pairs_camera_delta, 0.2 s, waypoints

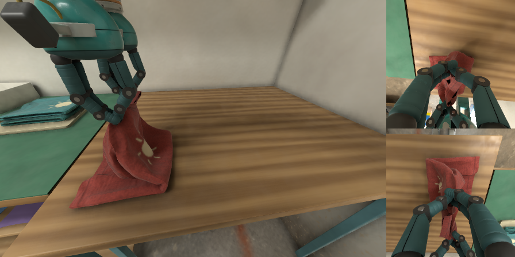R -140 -26 227, 0 82 57, -98 12 -17, 0, tips 0 -4 146, 12 -3 145, -12 5 148. L -164 -98 327, -1 83 56, 98 -11 18, 0, tips 0 6 145, 12 5 143, -12 -7 147. Base. Head -6 34. Camera 257, 0 -82 -57

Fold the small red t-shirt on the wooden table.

R: position x=-10 y=+14 z=-3 rotation rx=+0.0 ry=+0.5 rz=+0.4 grip=+1 thumb thumb_x=+0 thumb_y=+26 thumb_z=-17 index index_x=+0 index_y=-17 index_z=-10 middle middle_x=+0 middle_y=-26 middle_z=-15 | L: position x=-10 y=+14 z=-3 rotation rx=-0.1 ry=+0.0 rz=+0.0 thumb thumb_x=+0 thumb_y=-26 thumb_z=-16 index index_x=+0 index_y=+12 index_z=-7 middle middle_x=+0 middle_y=+24 middle_z=-13 | base forward=+0 left=+0 turn_left=+0.0
